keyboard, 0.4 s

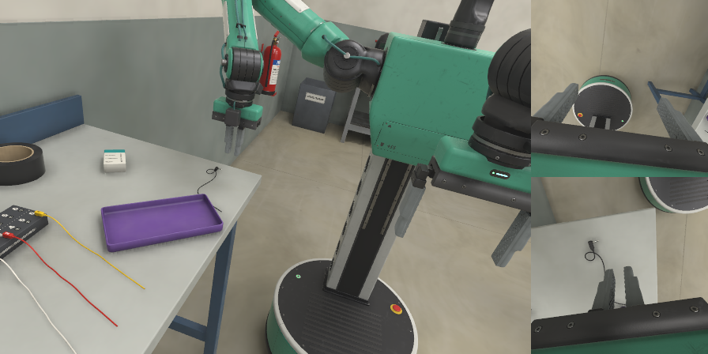R -24 358 776, 0 100 0, 97 0 -25, 14. L 274 229 327, 0 100 0, -96 0 28, 110. Camera 447, 8 48 87, 99 -17 0

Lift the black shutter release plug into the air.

R> a31 f33 w21 k1 q3
